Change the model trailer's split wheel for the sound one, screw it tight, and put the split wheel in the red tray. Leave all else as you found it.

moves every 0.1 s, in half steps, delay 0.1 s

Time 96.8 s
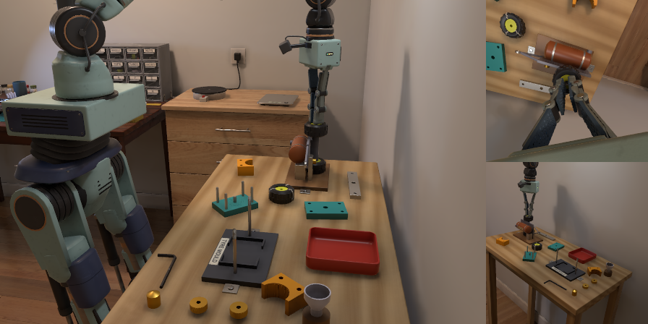C520 R547568518500600500474500597008e472459542

hold
hold
R502492502
R500474502500498500500
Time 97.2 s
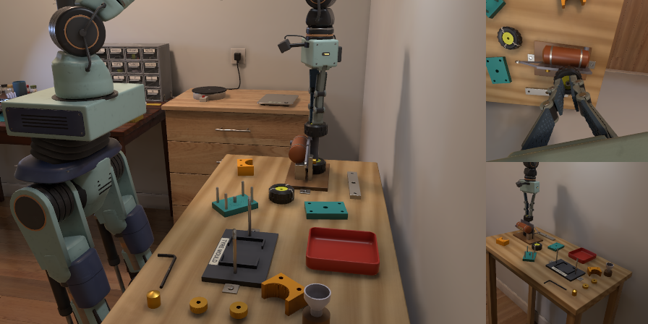C520 R547568517500600500484500599014e472459544

R494468490500494500531
R485478476500490500500
R471490455500486500500
R455496433500482500500
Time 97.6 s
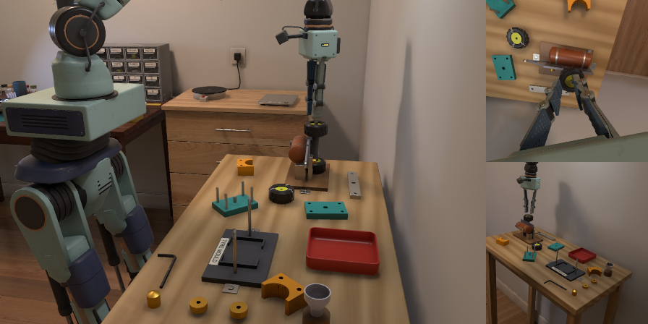C520 R545563514500600500478500598030e470456542

R446498420500478500500
R441498413500478500500
R440500411500476500500
R440500411500476500500
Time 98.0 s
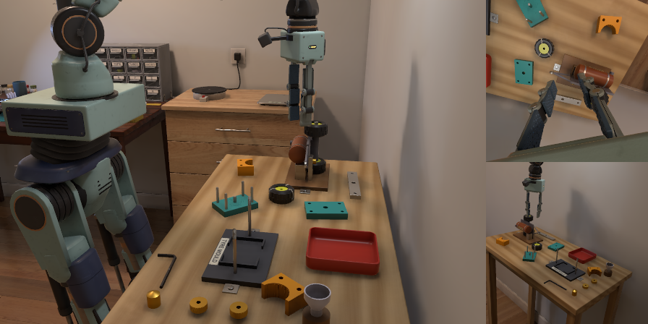C520 R532562496501600500463500593045e466449534

R440500411500476502500
R441500413500476502500
R440500411500478502500
R438500410498478500500
